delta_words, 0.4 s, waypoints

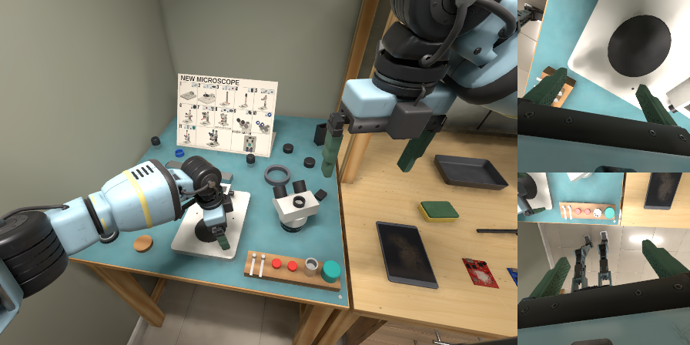R 161 236 266, 0 100 0, 100 0 10, 110. L -100 577 383, 14 99 0, -20 3 98, 105. Base. Head -6 43. Camera 652, 0 69 73, 100 0 0

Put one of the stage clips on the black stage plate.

R right 0 L right 15 near 9 tipnear 5 ccw 24 tipright 2 B500500500
